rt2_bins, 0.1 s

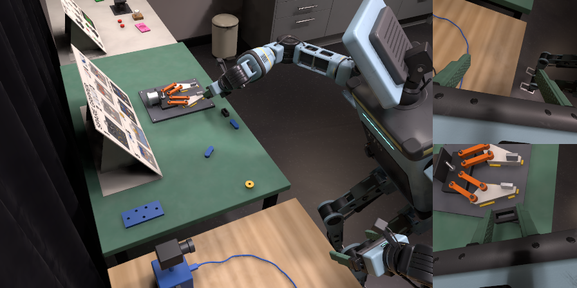R 591 -495 85, 34 -60 -72, -87 -49 0, 37. L 414 307 160, 18 -68 -71, -97 -26 0, 110. Base. Camera 861 646 938, -18 -69 -70, -97 24 1

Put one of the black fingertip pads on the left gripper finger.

0 134 113 126 128 127 110 191 128 128 128 128 128 128 0 128 128 128
